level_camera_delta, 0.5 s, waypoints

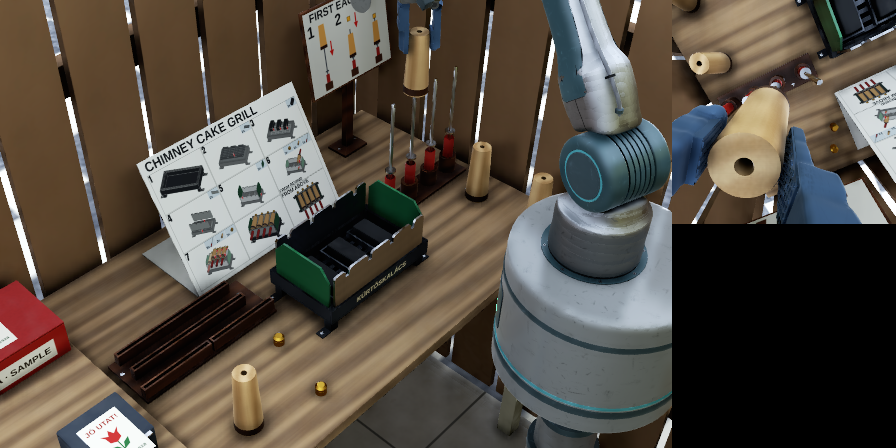R 145 926 1650, 1 100 0, -100 1 -7, 43. Base. Camera 1325, 0 65 76, 100 0 0

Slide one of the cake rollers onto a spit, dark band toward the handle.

R500604501500500500491
